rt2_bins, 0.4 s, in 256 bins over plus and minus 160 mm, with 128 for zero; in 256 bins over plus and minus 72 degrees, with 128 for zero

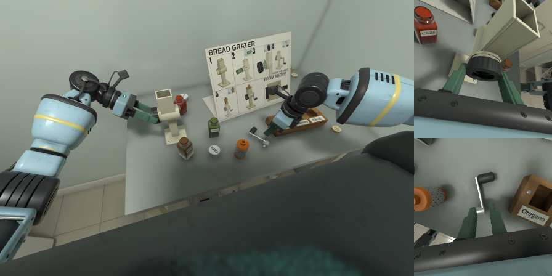R 430 -357 80, 21 13 -97, 58 -81 1, 24. L 570 49 134, -21 -78 -59, -94 1 33, 59. Base. Camera 130 -20 535, 58 -17 -80, -28 -96 0

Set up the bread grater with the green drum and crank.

0 128 128 128 128 128 128 200 128 129 128 127 97 128 144 128 128 128
